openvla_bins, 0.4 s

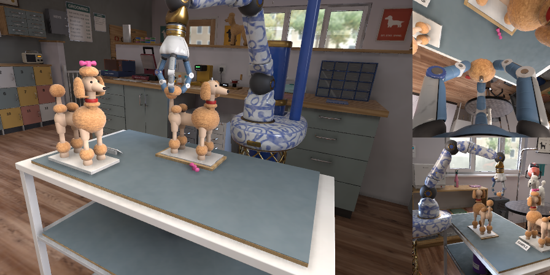R -104 -154 753, -9 98 20, 87 17 -45, 47, tips 0 -30 146, 28 17 146, -27 15 146. Base. Camera 385, 5 -95 -31

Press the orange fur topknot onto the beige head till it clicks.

177 81 153 128 128 128 57 128 128 128 128 128 128 128 128 128 128 128 128
